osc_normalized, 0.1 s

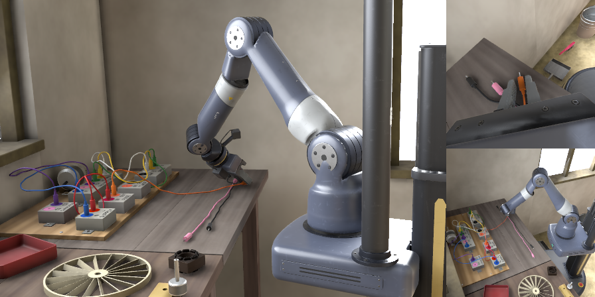R 439 -272 19, -26 -69 -67, -94 35 1, 21. Base. Camera -314 1203 458, 48 -86 -20, -88 -48 -4

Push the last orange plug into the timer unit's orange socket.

[0.000, 0.000, -0.007, 0.000, 0.000, 0.000, 0.63, 0.000, 0.000, 0.000]
